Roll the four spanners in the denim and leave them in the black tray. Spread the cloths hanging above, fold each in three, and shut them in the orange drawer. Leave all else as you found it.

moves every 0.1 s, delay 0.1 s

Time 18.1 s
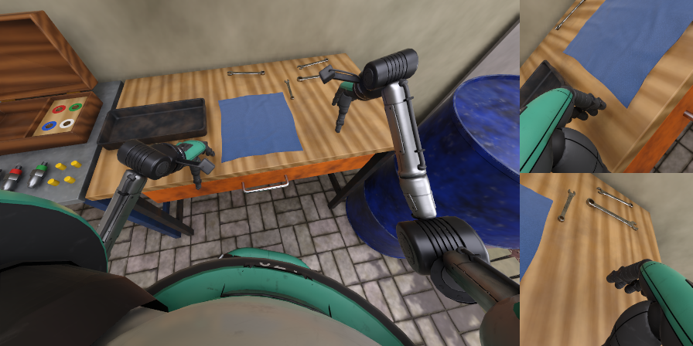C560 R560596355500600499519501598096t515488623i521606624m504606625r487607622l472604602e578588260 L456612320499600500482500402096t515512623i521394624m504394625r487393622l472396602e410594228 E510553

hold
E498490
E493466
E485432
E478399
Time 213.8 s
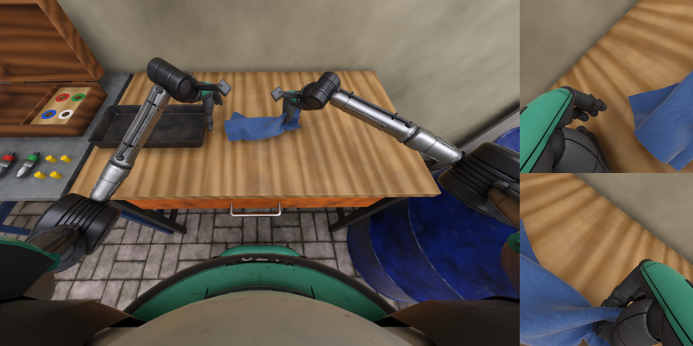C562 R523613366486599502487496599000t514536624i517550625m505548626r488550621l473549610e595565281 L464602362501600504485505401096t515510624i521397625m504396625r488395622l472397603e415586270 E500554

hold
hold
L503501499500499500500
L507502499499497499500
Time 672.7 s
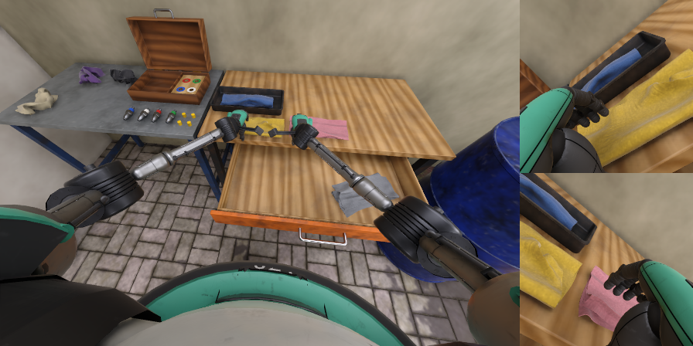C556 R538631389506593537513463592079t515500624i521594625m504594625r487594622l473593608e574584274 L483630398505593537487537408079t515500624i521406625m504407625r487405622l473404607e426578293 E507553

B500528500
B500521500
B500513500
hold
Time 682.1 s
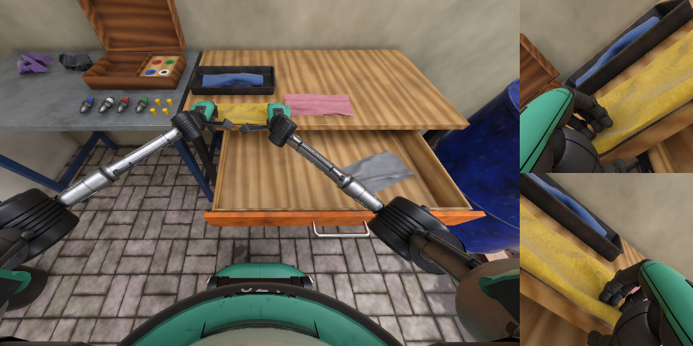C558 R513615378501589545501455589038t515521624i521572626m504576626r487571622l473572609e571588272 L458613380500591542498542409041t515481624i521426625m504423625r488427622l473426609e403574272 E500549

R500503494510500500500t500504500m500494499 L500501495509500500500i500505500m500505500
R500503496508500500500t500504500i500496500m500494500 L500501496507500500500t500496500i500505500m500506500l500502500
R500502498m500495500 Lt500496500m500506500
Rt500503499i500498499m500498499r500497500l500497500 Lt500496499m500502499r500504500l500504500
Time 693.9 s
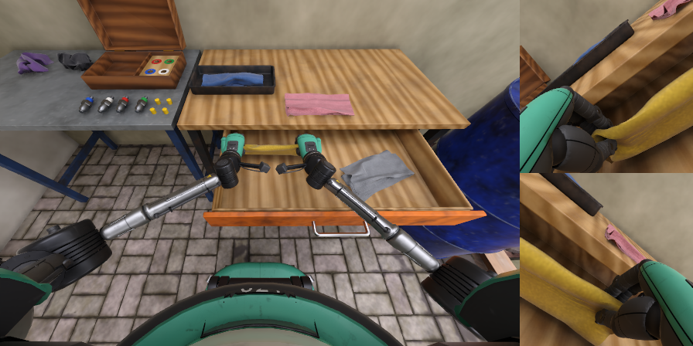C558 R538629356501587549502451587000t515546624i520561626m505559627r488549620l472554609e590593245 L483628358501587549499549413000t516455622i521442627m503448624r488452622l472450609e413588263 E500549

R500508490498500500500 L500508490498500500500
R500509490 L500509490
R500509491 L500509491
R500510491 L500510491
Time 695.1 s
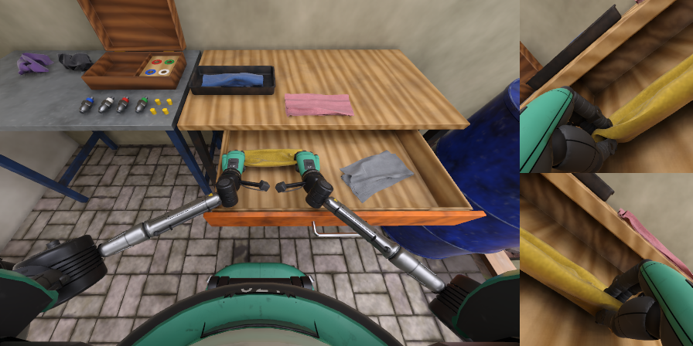C558 R538639347501588547502453588000t515546624i520561626m505559627r488549620l472554609e590595237 L483638349501588547499547412000t516455622i521442627m503448624r488452622l472450609e412591257 E500549

hold
R500502498 L500501498
R500503496i500482493 L500503496m501507496
Rt503523489i500485495m500489496r500502501l500502500 Lt502482491i499518493m501504498r500498500l500497500
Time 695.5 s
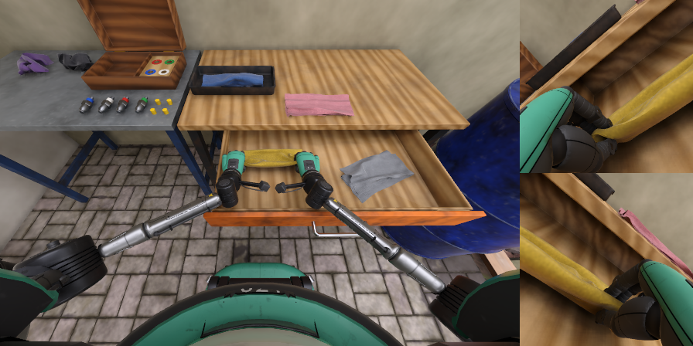C558 R538640346501588547502453588000t515546624i520561626m505559627r488549620l472554609e590595237 L483638349501588547499547412000t516455622i521442627m503448624r488452622l472450609e412591257 E500549

Rt501505497i500491498m499494498r500506502l500504500 L500500498t501496498i500509496m501499499r500494500l499495500
R500499499t499488500i499500500m499501499r500512502l501507500 Lt499511502i500497499m501491501r500491500l500487500
R500498499t499492500i499497500m500498499r500506501l500503500 L500499499t499508502i499501499m501495501l500493500
R500498497t499488499i500504500m500504499r500507500l500507500 L500498497t498514502i499496499m500491501r500492499l500493500
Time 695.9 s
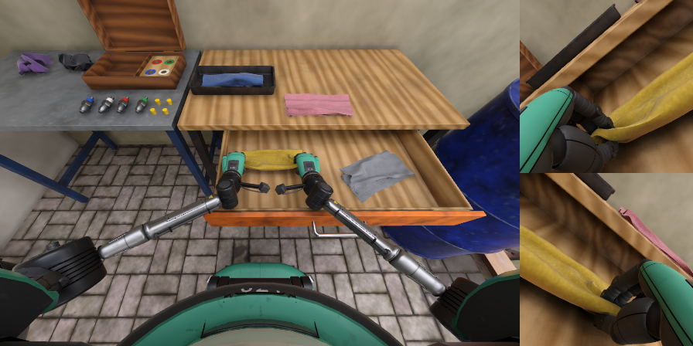C558 R538640346501588547502453588004t515540624i521558625m504558626r488558621l472559609e590595236 L483639348501588547499547412003t516460623i522442626m504443625r488445622l472441609e412591256 E500549

R500498496t500496500i500501500m500501500r500501500l500502500 L500498495t499506501i500498500m500497501r500495500l500497500
R500499493t500493500i500506500m500506500r500506500l500507500 L500499494t500508500i500493500m500493500r500491500l500492500e496498500
R500499492t500496500i500503500m500503500r500503500l500503500 L500499492t500501500i500498500m500499500r500497500l500497500
R500499491t500492500i500507500m500508500r500508500l500507500 L500498491t500505500i500493500m500494500r500493500l500493500
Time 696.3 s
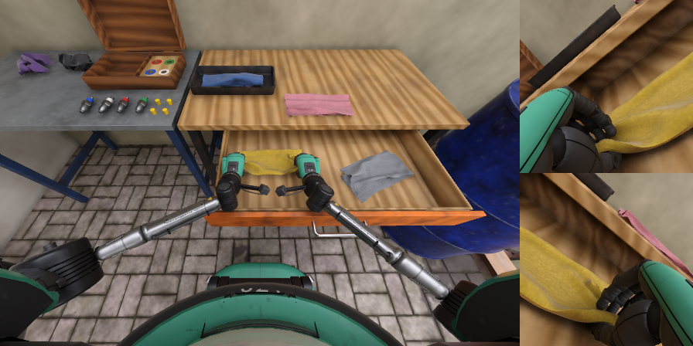C558 R538639344501588547502453588015t515532624i521562625m504562625r488563621l472565609e591595235 L483638346501588547499547412019t515470625i521437625m504436625r488436622l472434609e411591256 E500549

R500499491t500490501i500506500l500506500 L500498491t500505500i500494500m500495500r500494500l500494500
R500498490t500491501m500505500r500505500 L500498491r500495500
R500498490m500501500r500501500l500501500e506497496 L500497491t500501500i500499500m500499500r500499500l501500500
R500496492t500491500i500502500m500502500r500502500l500502500 L500494492t500502500i500498500m500498500r500498500l500498500
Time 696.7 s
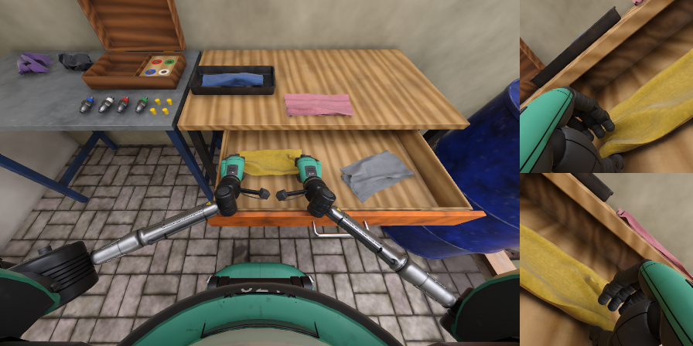C558 R538638340501588547502453588029t515525624i521569625m504569625r488569622l472571609e592594232 L482637342501588547499547412029t515475625i521431625m504431625r488430621l472428609e409591254 E500549

R500492495i500502500 L500491494r500499500
R500486497t500495500i500503500m500503500r500503500l500503500 L500487497t501504500i500497500m500497500r500497500l500497500
R500484499t500501500 L500484499
R500489500t500503500 L500488501t500502500
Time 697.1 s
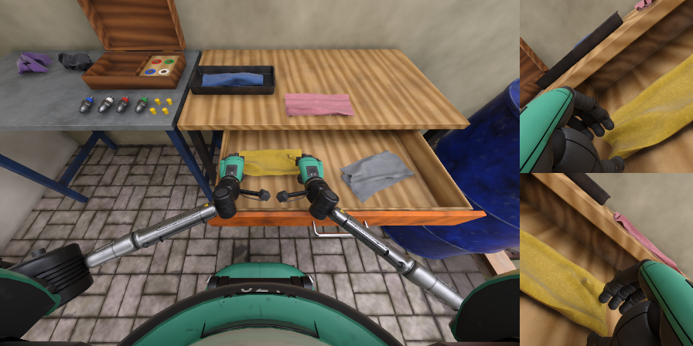C558 R538634338501588547502453588039t515518624i521571626m504571625r488572622l472574609e595593232 L483633340501588547499547412034t515478625i521429625m504429625r488428622l473426609e408590253 E500549

Lm500499500
Rt500502500 L500500500
hold
R500499500
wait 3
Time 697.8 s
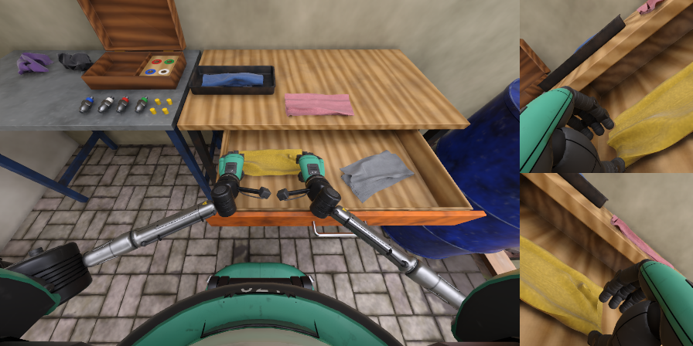C558 R538632338501588547502453588036t515521624i521572626m504572625r488573622l472574609e595592232 L482631340501588547499547412036t515479625i521428625m504428625r488427622l473426609e407590253 E500549

L501500500
hold
L500500500
hold
R500496502t500495500i500506500m500506500r500506500l500506500 L500496502t500505500i500495500m500495500r500495500l500494500
R500489505499500500500t500489500i500511500m500511500r500511500l501509500 L500489504t500510500i500489500m500489500r500489500l500489500
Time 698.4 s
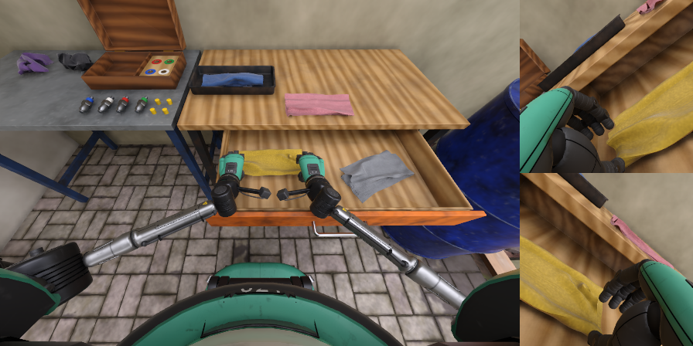C558 R538632338501588547502453588036t515521624i521572626m504572625r488573622l472575609e595592232 L483631340501588547499547412037t515479625i521428625m504427625r488427622l473425609e407590253 E500549

R500481509t500489500i500511500m500511500r500511500l501511500 L500480509499500500500t500511500i500489500m500489500r500489500l500491500
R501474513499500500500i500506500 L499474513l500495500e499493514
R501470518498500500500t500499500i500501500m500501500r500501500l500501500 L500470518498500500500t500501500i500499500m500500499r500499500l500500499
R501469522498500500500t500495500i500505500m500505500r500505500l500504499 L500469522t500504500i500496500m500496500r500496500l500495499
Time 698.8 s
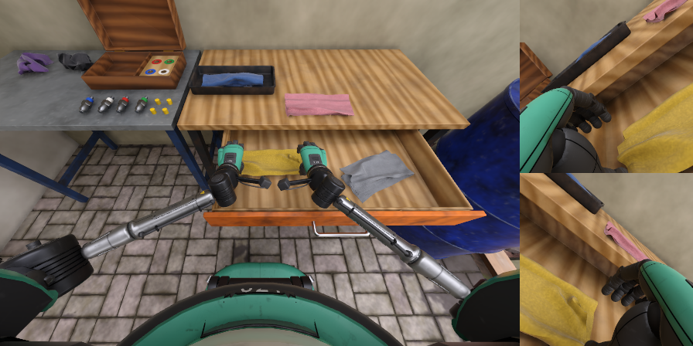C558 R538624342501589545502455589059t515510624i521584626m504584625r488584622l473587610e596591236 L483623344501589546499546411059t515490625i521416626m504416625r488415622l473415610e407589257 E500549

R500469526498500500500t500490500i500510500m500510500r500510500l500509497 L501469526498500500500t500510500i500490500m500490500r500491500l500493499
R500470529497500500500t500489500i500510500m500510500r500510500l500509497e497493531 L500470530497500501500t500511500i500489500m500489500r500490500l500492498
R500471533497500500500e495492534 L500472533497500501500r500493500l500495498
R500475535497500500500e491492534 L500475535497500500500l500496498
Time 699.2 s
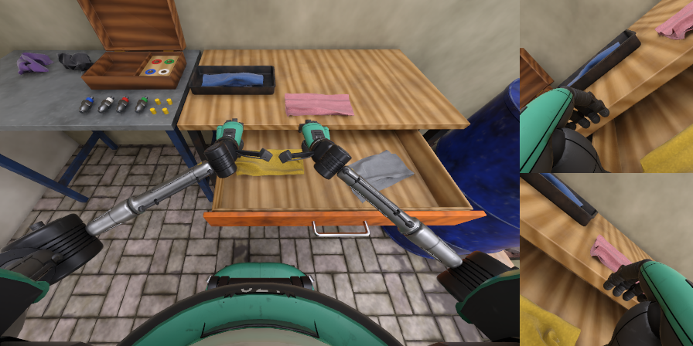C558 R538611353501591542501458591079t515500624i521594626m504594626r488594622l473595607e596589247 L483610355500591542498542409079t515500625i521406626m504406625r487406622l473407608e409585265 E500549

R500481537497500500500 L500482537497500500500l500498499
R500487538 L500488538498500500500
R500493537499500500500 L500493537499500500500e514489521
R500496535499500500500 L500496535499500500500
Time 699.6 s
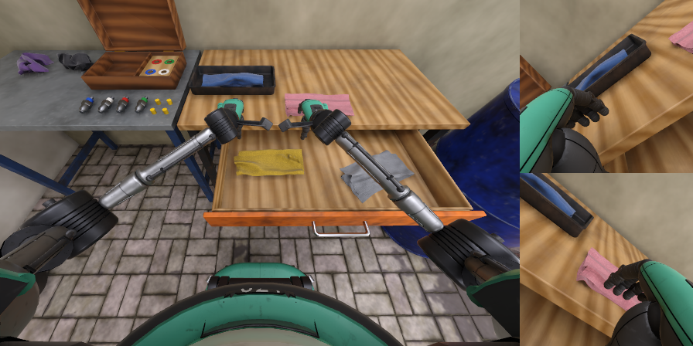C558 R538605368501592538501462592081t515498624i521595626m504595626r488595622l473596607e591586261 L483604371500592538498538408082t515501625i521405626m504405625r487404622l473404606e415581275 E500549

R500497530 L500497531
R500498524500500500500 L500498525
R501499516 L500499516500500499500
R501499507500500500500
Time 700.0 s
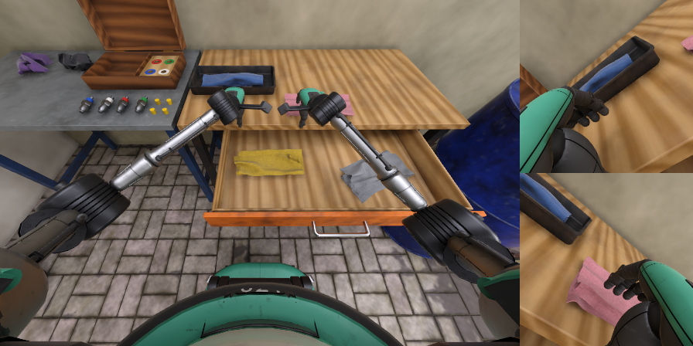C558 R538604380501593537501463593081t515498624i521595626m504595626r488595622l473596607e585583269 L483603383500593537498537407082t515501625i521405626m504405625r487404622l473404606e421577282 E500549

R500499501
hold
hold
L500500500 B500497500
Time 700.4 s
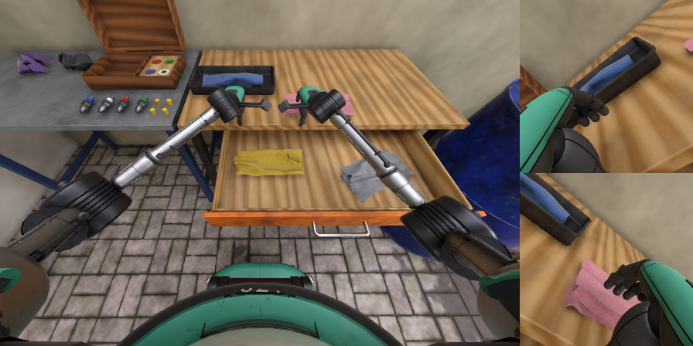C558 R539604381501593537501463593081t515498624i521595626m504595626r488595622l473596607e584583271 L483603383501593537499537407082t515501625i521405626m504405625r487404622l473404606e422577283 E500549

B500488500
B500475499
B500463499
B500453499
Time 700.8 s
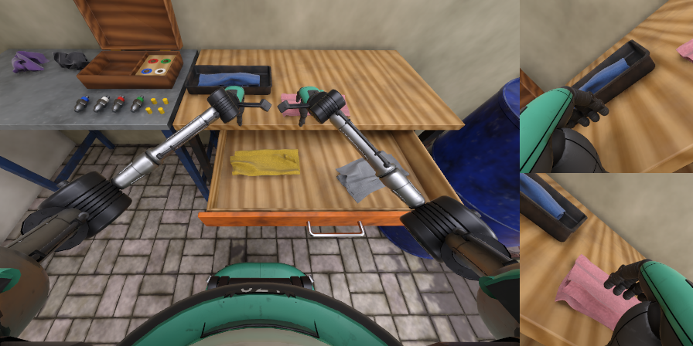C558 R539604381501593537501463593081t515498624i521595626m504595626r488595622l473596607e584583271 L484603383501593537499537407082t515501625i521405626m504405625r487404622l473404606e421577282 E500549

B500445499
R501500500 B500442499
B500442499
B499445499
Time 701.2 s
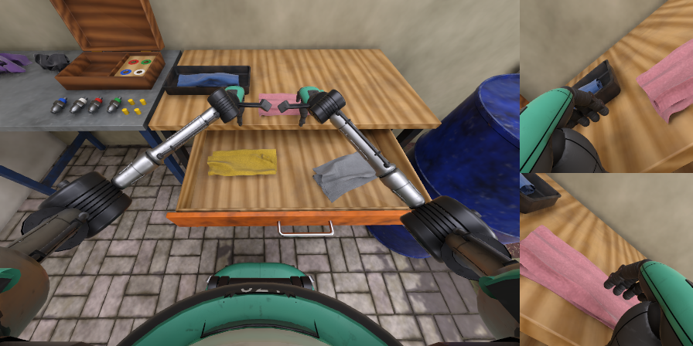C558 R539604381501593537501463593081t515498624i521595626m504595626r488595622l473596607e581583271 L483603383501593537498537407082t515501625i521405626m504405625r487404622l473404606e419577282 E500549

B499450499
B500459499
B500470499
B500483499
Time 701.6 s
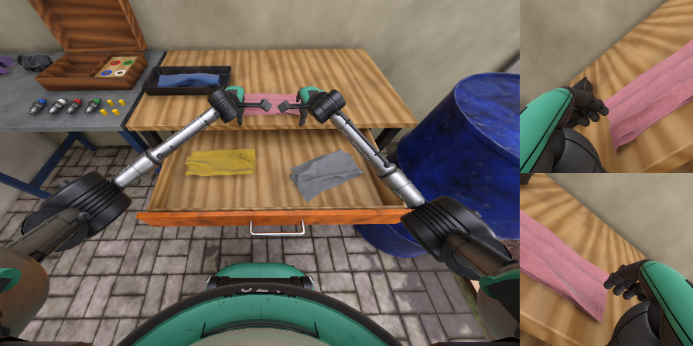C558 R538604381500593537501463593081t515498624i521595626m504595626r488595622l473596607e582583271 L483603384500593537498537407082t515501625i521405626m504405625r487404622l473404606e419577283 E500549

hold
hold
hold
hold
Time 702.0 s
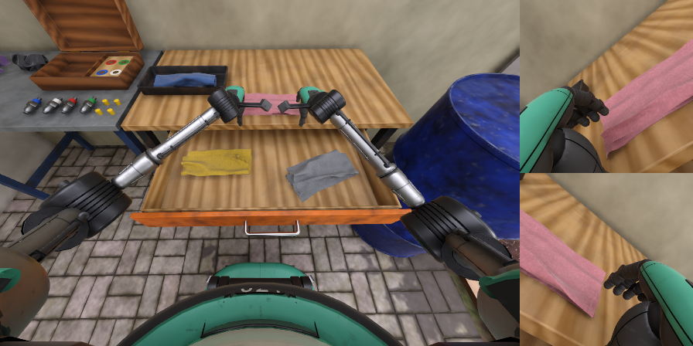C558 R539604381501593537501463593081t515498624i521595626m504595626r488595622l473596607e585583271 L483603383501593537499537407082t515501625i521405626m504405625r487404622l473404606e422577283 E500549

hold
hold
hold
hold
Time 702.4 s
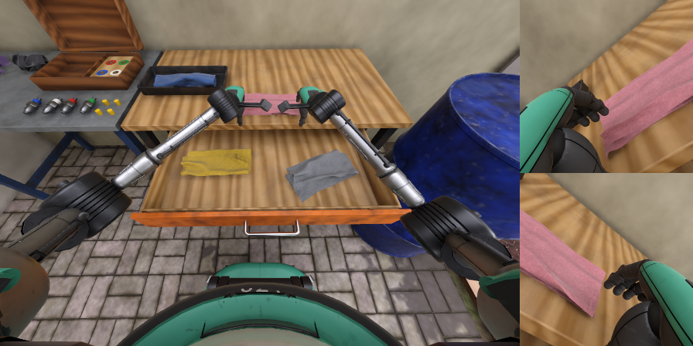C558 R539604381501593537501463593081t515498624i521595626m504595626r488595622l473596607e584583271 L483603383501593537498537407082t515501625i521405626m504405625r487404622l473404606e422577282 E500549

hold
hold
R499501502499500500500t500498500i500503500m500503500r500503500l500502499 L499501502499500500500t500503500i500497500m500497500r500497500l499497499
R497502504498500500500t500497500i500504500m500504500r500504500l500503499 L497502504498500500500t500506500i500494500m500494500r500494500l499495498
R494504506496500500500 L494504507496500500500
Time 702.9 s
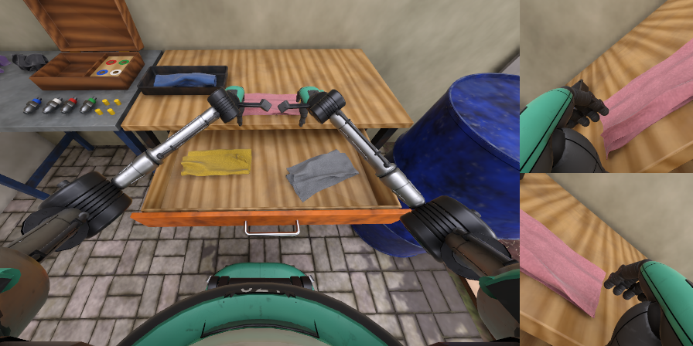C558 R538604382501593536501464593083t515498624i521596626m504595626r488596622l473596606e584583271 L483603384501593537498537407083t515502625i521404626m504404625r487404622l472403606e422577283 E500549

R494505508495500500500 L493506508494500500500
R495507508495500500500 L494507508493499500500
R496507506495499500500t500502500i500498500m500499500r500499500l500499501 L496508506494499500500
R498509504495499500500t500505501i500499500 L498508504495500500500t500496501i500502500m500502500
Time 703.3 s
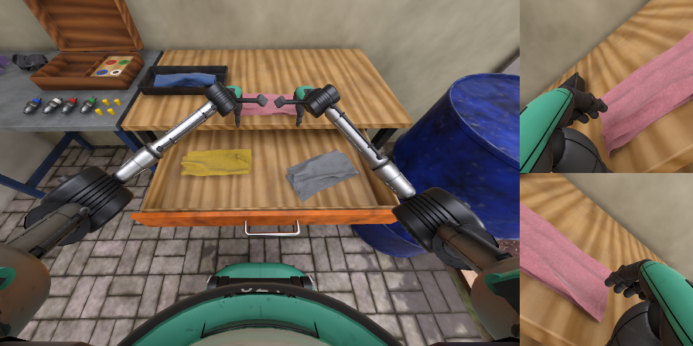C558 R536606384500595530501470595088t515495624i521599626m504598626r488599622l472599605e580581275 L481606387500596529499529404093t515507624i521399626m504399625r487399622l472399604e424575285 E500549

R499509503496500500500t500501500 L499508503496500500500t500499500i500501500m500501500
R500511501497500500500i500499500r500499500 L500510502496500500500t500497500i500501500m500501500r500501500
R500511501497500500500i500499500 L500511501497500500500t500502499i500499499m500499500
R500509501 L500509501498500500500i500499500
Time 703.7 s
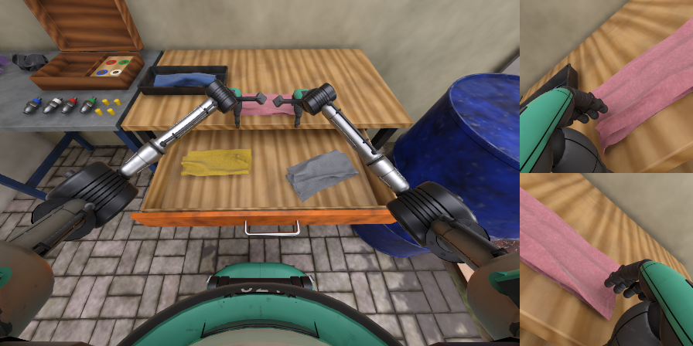C558 R536611385500597524501476597085t515497625i521597626m504598626r488598622l472597606e578580277 L480610388500597523499523403090t515505625i521400626m504400625r487399622l472399604e426574286 E500549

R500506501499500500500 L500506500498500500500t500502500
R500503500499500500500 L500502500
L500500500
hold
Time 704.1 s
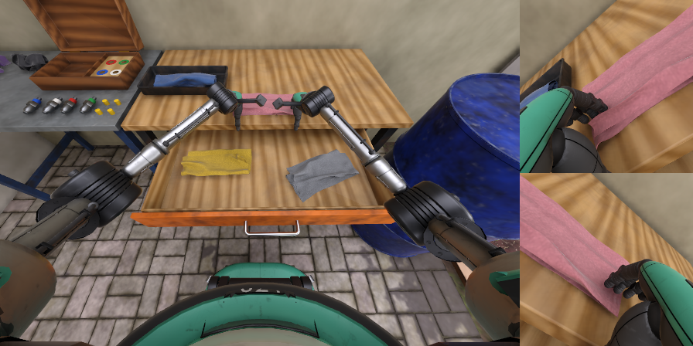C558 R536614386500598522501478598085t515497624i521596626m504598626r488597622l472597606e577580278 L480612388500598520499520402093t515507624i521399626m504400625r487399622l472399604e427574287 E500549

Rm501499500
hold
L500500500
R500501500 L500501500
hold
R500502499 L500501499
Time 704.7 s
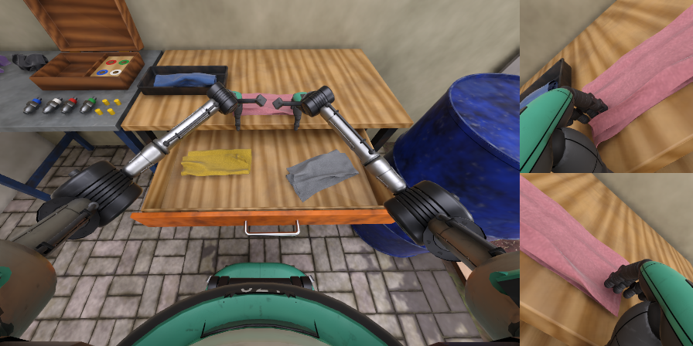C558 R536614386500598521501479598085t515497624i521596626m504597625r488597622l472597606e577580278 L480613388500598520499520402092t515507625i521399626m504400625r487399622l472399604e427574287 E500549

R500502499m500499500 L500501499
L500501500
R500502500m500498500 L500501500
L500501500
Lm500501501
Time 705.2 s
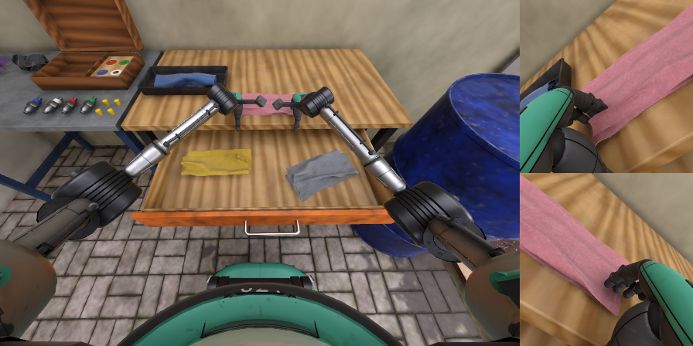C558 R536614386500598522501478598085t515497624i521597626m504598625r488597622l472597606e577581278 L480613388500598520499520402093t515507625i521399626m504399625r487399622l472399604e427574287 E500549

Rm500497500
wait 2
R500502499t500502500i500499500m500498500r500496500l500498501 L500502500500500500500t500496500i500504500m500504500r500504500l500503501
R499502497500501500500t500507501i500497500m500497500r500494500l500496502 L500502498
R500502496501501500500t500502500i500499500r500499500l500501500 L499501496501500500500i500504500m500505500r500504500l500501501
R500502495501500500500t500504500i500496500m500494501r500497500l500498501 L499501495501499500500t500497500i500504500m500505500r500504500l500503502
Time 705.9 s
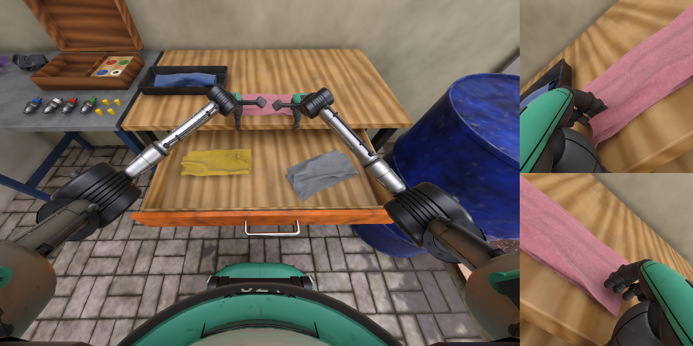C558 R535614385500597523501477597080t515501625i521595626m504597625r488593622l472595607e577581277 L480613388500598521499521402086t515503625i521403626m504400625r487403622l472402605e427575286 E500549

R500501495501500500500i500496500m500494501r500495500l500496502 L500501495502499500500t500497500i500504500m500505500r500505500l501506503
R500501495502500500500t500503500i500496500r500495500 L500501495502500500500t500497500i500504500m500505500r500505500l500503501
R500502495502500500500t500503500i500496500m500490500r500495500l500496501 L500501495502501500500t500497500i500504500m500505501r500505500l500504501
R500502495502500500500t500503500i500496500m500495500r500496500l500495501 L500501496502500500500t500497500i500504500m500505501r500505500l500504501
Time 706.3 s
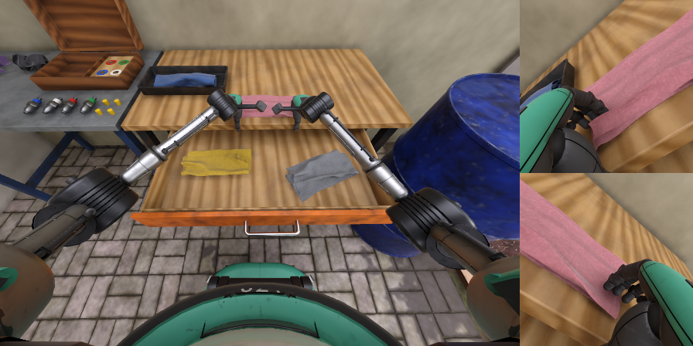C558 R535614383500597526501474597074t515504625i521591625m504593625r488589622l472591608e578582275 L480613386500597525499525403079t515499625i521407626m504405625r488409622l473408608e425576284 E500549

R500502495502500500500t500508500i500491500m500491500r500495500l500494501 L500501495503500500500t500492500i500504500m500510500r500505500l500505501
R500502495503500501500t500503500i500495500m500495500r500495500l500495500 L500501495503500500500t500492500i500504500m500511500r500505500l499502500
R500502495503500501500t500507500i500495500m500490500r500495500l500496500 L500501495503500500500t500491500i500509500m500512500r500505500l499500499
R500502495503500500500t500503500i500495500m500495500r500495500l500496500 L500501495503500500500t500498500i500504500m500505500r500505500l499497498
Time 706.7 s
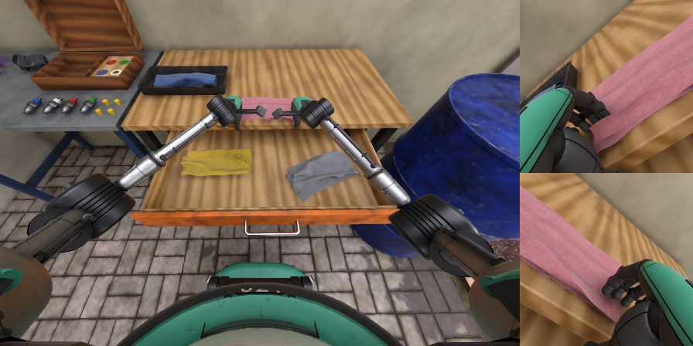C558 R535614382500595531501469595062t515509625i521584625m504587625r488582622l472584609e580584272 L480613384500596529499529404064t515491625i521413626m504413626r488415622l473417611e423578282 E500549

R500502495504500500500t500508500i500495500m500491500r500495500l500495500 L500501495504500500500t500498500i500504500m500505500r500505500l499502498
R500502495505500500500t500503500i500495500m500495500r500495500 L500502495504500500500t500498500i500505500m500505500r500505500l499503498
R500502494505500500500t500503500i500495500m500490500r500495500l500496500 L500501495505500500500t500492500m500511500r500505500l499492498
R500502494506500500500t500504500i500495500m500495500r500496500l500496500 L500501495505500500500t500496500i500505500m500505500r500505500
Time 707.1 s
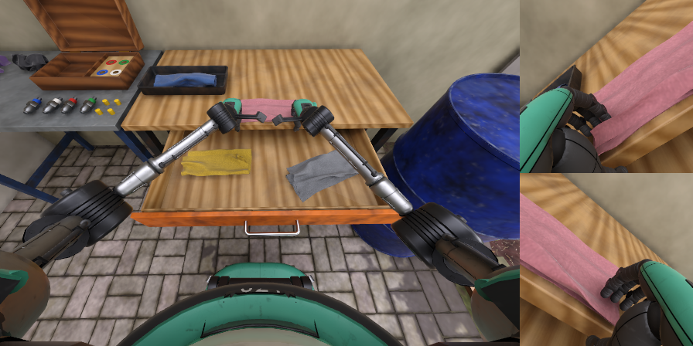C558 R535614380500593537501463593049t515516625i521579626m504582625r488576622l472578609e581586269 L480613382500594535499535406054t515488625i521420626m504418626r488422622l473420610e422580280 E500549

R500502494506500500500t500509500i500495500m500491500r500495500l500495500 L501501494506500500500t500493500i500505500m500506500r500505500
R500503495507500500500t500504500i500494500m500494500r500496500l500495500 L501502494507500500500i500505500m500506500r500505500
R500503495508500500500t500505500i500494500m500490500r500495500l500495500 L500501494508500500500t500496500i500506500r500505500
R500503494510500500500t500505500i500494500m500494500r500496500l500496500 L500501495509500500500t500495500i500506500m500507500r500505500
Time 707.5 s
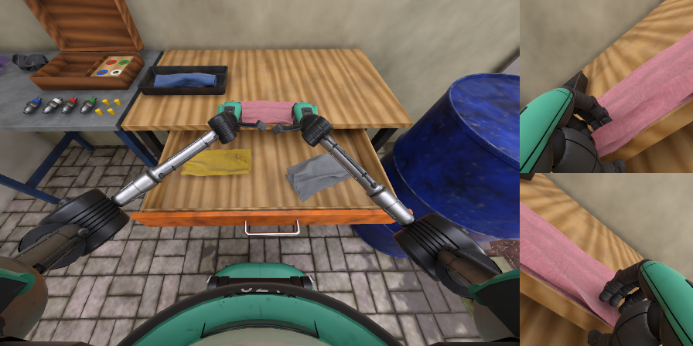C558 R535614378501589546501454589037t515522625i521572626m504575626r488570622l472572609e582589264 L480613380500590544499544410040t515480625i521426626m504424626r488428622l472409609e420582276 E500549

R500502494508500501500i500494500m500498499l500497500 L500501496508500500500t500495500i500505500m500507499r500503500
R499502497504500501500t500508498i500495499m500496498r500496500l500496500 Lt500498499i500501499m500503499r500502500
R500502500501500500500t500502499i500497499m500496499r500499500l500499500 Lt500493498i500505499m500504499r500505500
Rm500495500 Lt500498500i500501500r499500500l500502500
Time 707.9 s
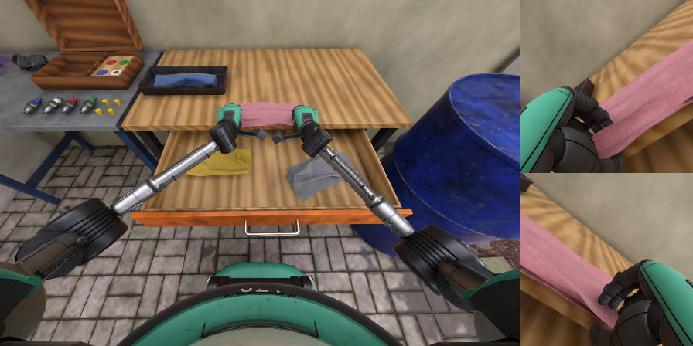C558 R535614377500584555501445584025t515529624i521568626m504571625r488565622l472568609e582592260 L480613379500586552499552414030t515476624i521431625m504429625r488433622l472410609e419585273 E500549

Rt500499500m501500500r499500500l500499500 Lt500495499i500502500m500502499r500502500l500507500
Rt501508498i500495499m500499499r500498500l500498500 Lt501489498i500505499m501504499r500502500l500512500
Rt501515496i500491498m500497499r500498500 Lt501485496i500508498m501506499l500515500
Rt501515496i500490498m500496499 Lt501491497m500505499r500502500l500516500
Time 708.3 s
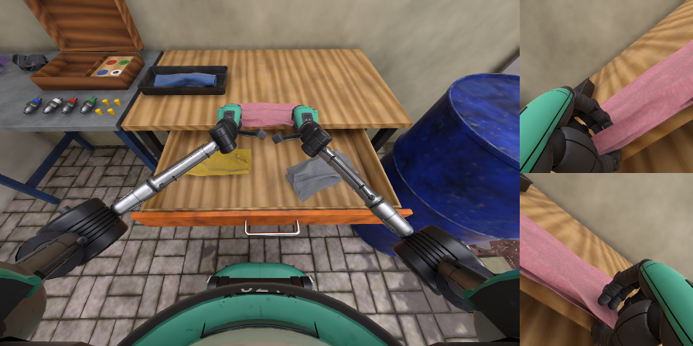C558 R535614377500584555501445584020t516533623i521566625m504570625r488565622l472566609e582592260 L480613379500586552499552414019t516467623i521435625m504431625r487436622l472420609e419585273 E500549

Rt500505499i500493499r500499500l500499500 L500501500t500499500i500502500m500503500r500502500l500514500
R500502500t500497501i500497499m500499500r500498500l500498500 Lt500501500r500502500
Rr500498500l501497500 Lt500502501m500501500r500502500
Rt500496501r500498500 Lt500502501l500502500
